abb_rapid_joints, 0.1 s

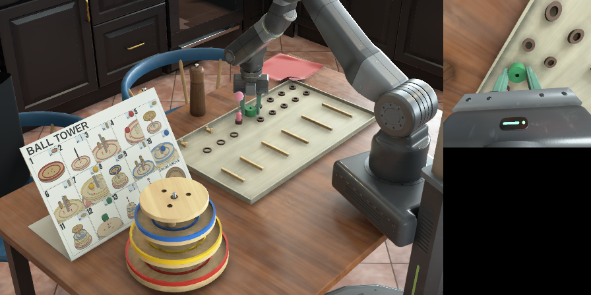R joints -18 63 70 0 46 48, 641 120 26, 0 0 -100, -50 -87 0, 37. Torso joints 478. Base. Camera -1066 1063 1152, 75 -37 -55, -44 -90 -1
MoveAbsJ [-18.0,63.5,70.4,-0.1,46.0,47.7], vmax, fine, tool0;
g_MoveTo 37.0;
Set_torso [478.4];
Set_base [0.0,0.0,0.0];

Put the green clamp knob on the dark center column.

MoveAbsJ [-18.0,62.4,70.7,-0.2,46.9,46.8], vmax, fine, tool0;
g_MoveTo 0.0;
